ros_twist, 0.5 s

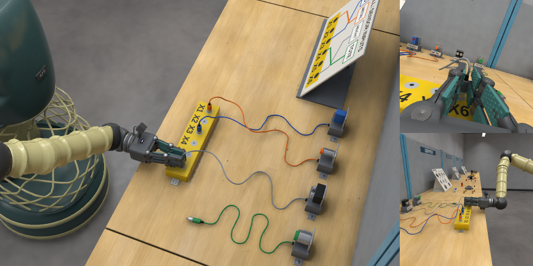R 775 -139 77, 100 3 4, 3 -100 0, 13. Camera 1155 -894 1373, -22 54 -81, 92 39 0

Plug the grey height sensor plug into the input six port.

twist: {linear: {x: 0.001, y: 0.001, z: 0.000}, angular: {x: 0.00, y: 0.00, z: 0.00}}
gripper: {position: 0.000}
